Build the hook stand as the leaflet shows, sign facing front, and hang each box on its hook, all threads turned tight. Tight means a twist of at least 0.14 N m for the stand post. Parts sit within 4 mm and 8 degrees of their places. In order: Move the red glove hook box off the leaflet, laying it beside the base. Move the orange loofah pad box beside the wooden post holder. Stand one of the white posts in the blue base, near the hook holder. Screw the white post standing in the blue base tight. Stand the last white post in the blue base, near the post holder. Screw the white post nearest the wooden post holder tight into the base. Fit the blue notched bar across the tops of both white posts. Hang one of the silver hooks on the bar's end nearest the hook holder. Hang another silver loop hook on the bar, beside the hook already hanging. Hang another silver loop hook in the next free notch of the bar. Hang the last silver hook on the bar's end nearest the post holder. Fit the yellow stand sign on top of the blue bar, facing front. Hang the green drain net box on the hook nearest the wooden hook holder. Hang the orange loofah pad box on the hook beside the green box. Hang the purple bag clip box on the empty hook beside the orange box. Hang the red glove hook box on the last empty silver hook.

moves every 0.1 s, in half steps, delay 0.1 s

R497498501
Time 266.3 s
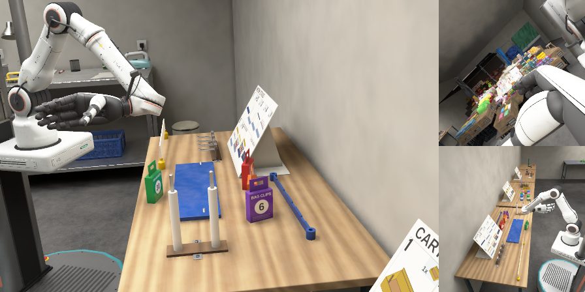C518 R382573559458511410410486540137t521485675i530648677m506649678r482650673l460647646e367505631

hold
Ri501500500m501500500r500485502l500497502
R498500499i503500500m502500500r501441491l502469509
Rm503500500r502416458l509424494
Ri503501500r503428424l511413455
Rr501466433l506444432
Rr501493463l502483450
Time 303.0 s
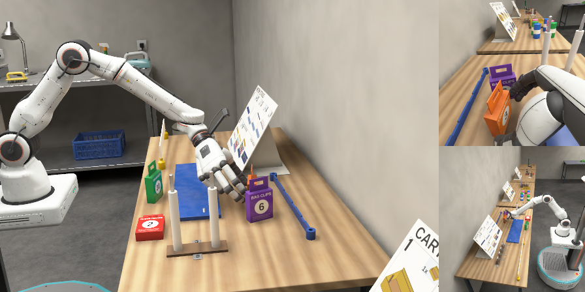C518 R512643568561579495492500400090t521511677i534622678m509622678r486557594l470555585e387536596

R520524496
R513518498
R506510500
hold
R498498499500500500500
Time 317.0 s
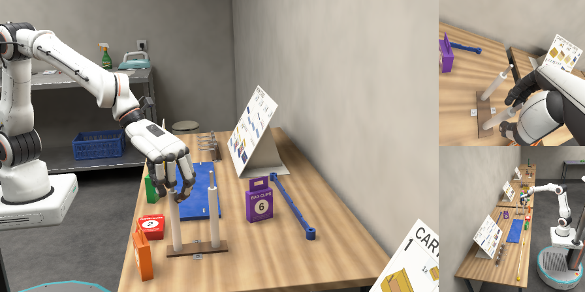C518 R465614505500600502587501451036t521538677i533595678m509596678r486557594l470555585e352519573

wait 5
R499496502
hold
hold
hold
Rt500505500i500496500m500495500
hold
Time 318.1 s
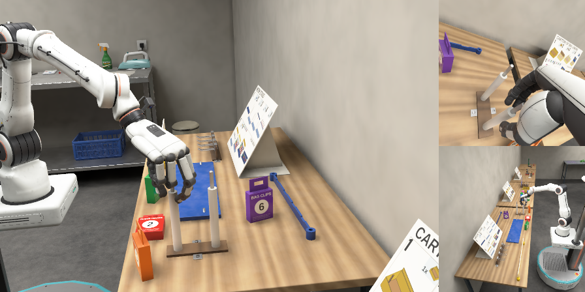C518 R465614505500600502587501451036t521538677i533595678m509596678r486557594l470555585e352519573

Rt500505500i500496500m500495500
Rt500504500i500496500m500495500
Rt500504500i500496500m500495500
Rt500504500i500496500m500495500
Rt500504500i500496500m500495500
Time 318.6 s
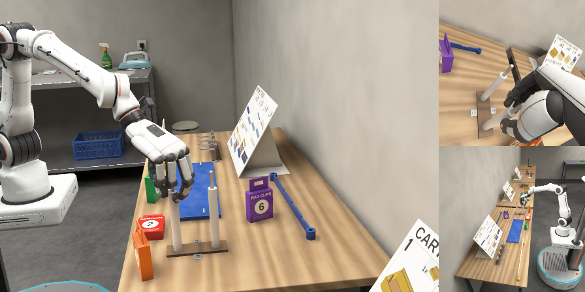C518 R465614505500600502587501451021t522545677i533588678m509587678r486557594l470555585e352519573

Rt500504500i500496500m500495500
Rt500499500i500496500m501500500
Ri500495500m500501500
Rt500507498i500498499m500496498r500500499
Rt502523493i499493497m499489495r500500496l500501497
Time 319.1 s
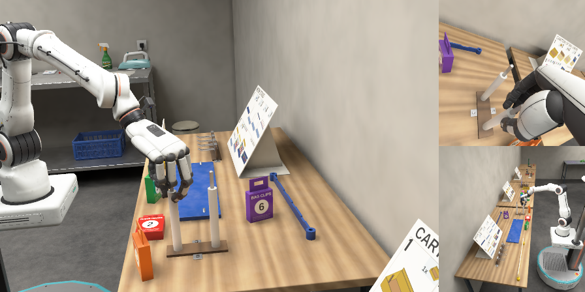C518 R465614505500600502587501451018t521545677i534583678m509585678r486557594l470555585e352519573

Rt502525492i498493497m499488495l501500496
Rt502526491i498490496m499487494r500500496l501500496
R499484504t502526491i498489496m499486494r500500496l501501496
R498460506r500500496l501501496
R499454527500496500500t502527490i498488496m500485493r500501496
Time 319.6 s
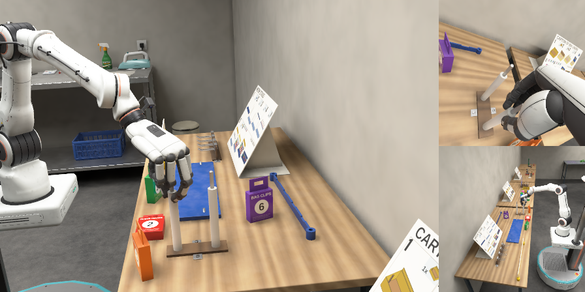C518 R465613505500600502587501451012t522550676i534582677m508584678r486557589l471556580e352519574

R502470564500490500500r500501496l500500497
R504486594500486500500t503530488i497487495m499483492r500501496l500500497
R503492609500484500500t503534486i496485494m499481491r500501496l500501497
R504494611502480501500t504536485i496484494m499480491r499501497l500501497
R505494616502478501500m499480491r499501497
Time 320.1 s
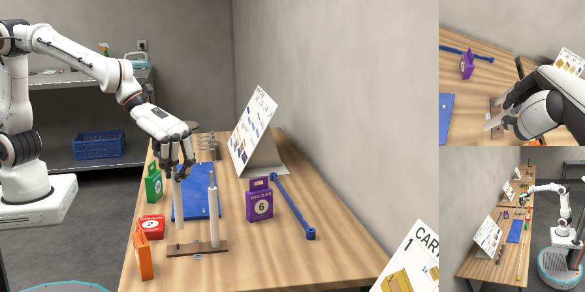C518 R466606526500600501592500461012t522550676i534582677m509584678r486558582l470557574e344516583

R504494611502478501500r499502498l500501498
R504494613502476501500
R506496614502476501500
R506496614502476501500t503535485r500502499l500501500
R507496616504474501500
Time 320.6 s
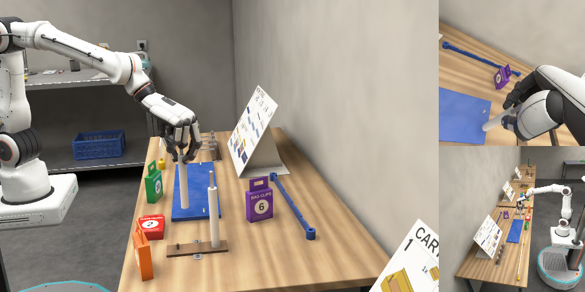C518 R467605554500600500598501479011t522551676i533582677m508584678r486559580l469559572e338515587

R508494613504474501500
R508494615504474501500
R508494615503474499500
R508494615503476499500
R506494612504476499500
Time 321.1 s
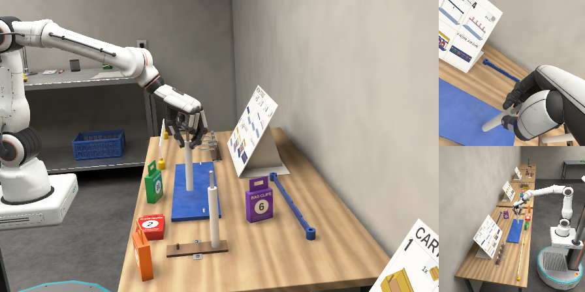C518 R468605585499600500600501503011t522551676i533582677m508584678r486561579l469560572e336514590

R506494614504476499500
R506492614503478499500
R506492614503478499500
R506494614503478499500
R506496614503480499500
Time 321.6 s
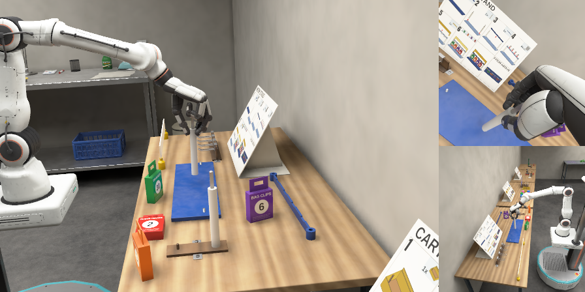C518 R470603618499600500597501526011t522551676i533582677m508584678r486561579l469560572e340515593

R506494614504480499500
R506494614504482499500
R506496614502482501500
R504498601502484501500
R503498585503488499500
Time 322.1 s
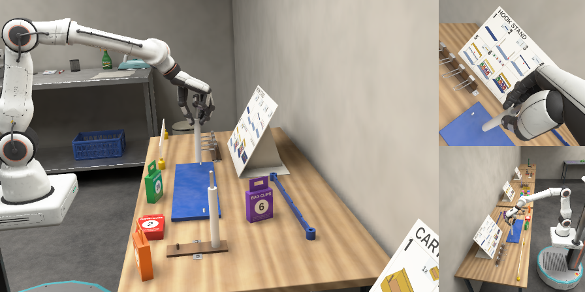C518 R471603646498600500591502541011t522551676i533582677m508584678r486561579l469560572e347516597

R500504555504492499500
R501514523
R501514503503500499500
R499506497
hold
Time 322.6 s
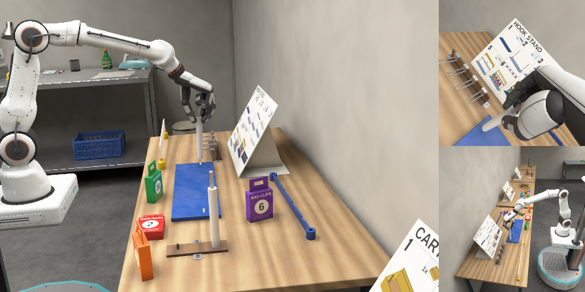C518 R471606659498600500588502547011t522551676i533582677m508584678r486561579l469560572e352518600

Rt503534486i497483493m500480490
hold
hold
hold
R499498496
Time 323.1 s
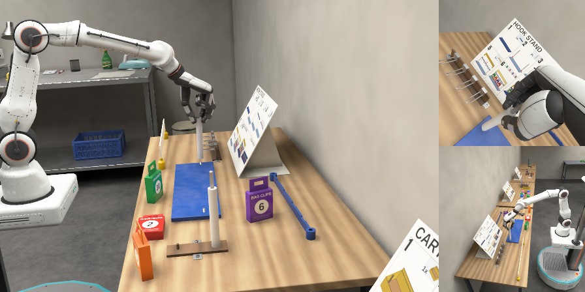C518 R471606659498600501588501547011t522550676i534582677m510584678r486561579l469560572e351518600

hold
hold
hold
R491504495501500498500
R488512492499500496500
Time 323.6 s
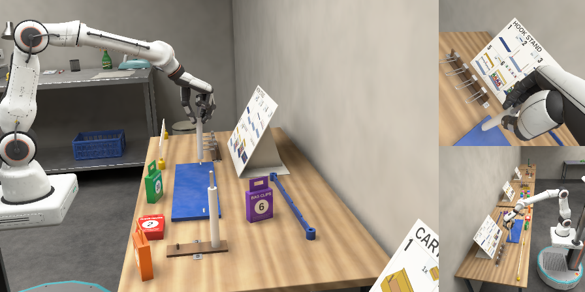C518 R471606658499600501588501547011t522550676i534582677m510584678r486561579l469560572e351517600

R490510492
R495502496501500498500
hold
hold
hold
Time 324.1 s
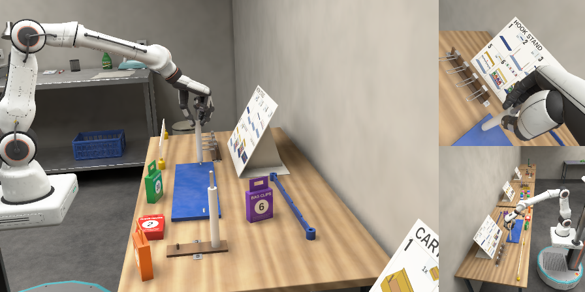C518 R470608657500600501589499547011t522550676i534582677m510584678r486561579l469560572e349517599

R501498498
R501500498
R499504497
R498506499
R498506499
R499504497i496484494m498479489
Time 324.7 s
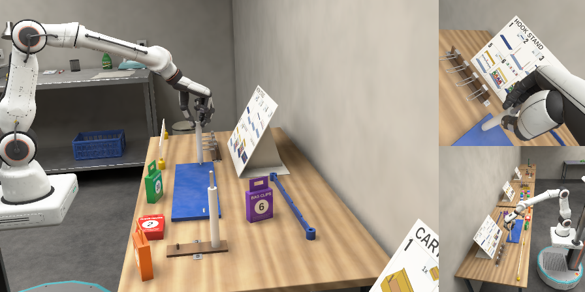C518 R470610658500600501588499547011t522550676i534582677m510584678r486561579l469560572e350517600

R499502497
R498502499
R498504499
R499498497
hold
hold
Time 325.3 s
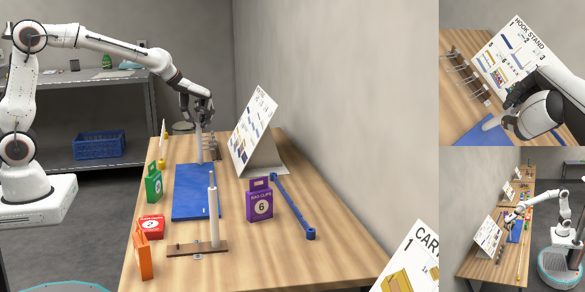C518 R470611658500600501589499547011t522550676i534582677m509584678r486561579l469560572e350517600

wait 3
Rt500513496i498493497m500494497r500500501l500500501
Rt500500499i502501499m498501499r500499502l500499502
Rt500495500i504503500m497504500r500499503l501499503
Rt498496500i505500500m499504500r500499503l501499503
Rt494498500i505497500m504505500r500500503
Rt491500500i505493500m508504500r500500503l500500502
Rt491502500i503493500m508503500
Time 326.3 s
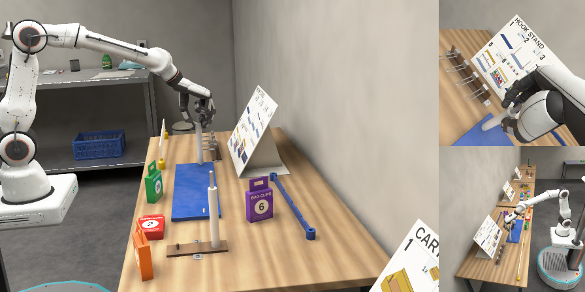C518 R470611657500600501589499547019t518546676i540582677m509590678r486560584l469558576e350517600

Rt496506500i500493500m505499500r500499502l501500502
Rt502513498i495493499m501493498
Rt506518496i492492498m498488497
Rt510516496i494496498m497487496r500500501
Rl500500501
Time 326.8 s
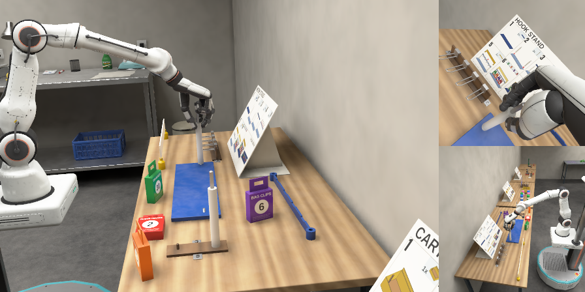C518 R470611658500600501589499547009t512551676i539574677m516588677r486559586l469558578e350517600

Rt511516496i496497498m496488496
Rt511516495i495497497m495488496r500500501
Rt511517494i494496497m494487496
Rt511518494i493496497m494486497
Ri493494497m495486497
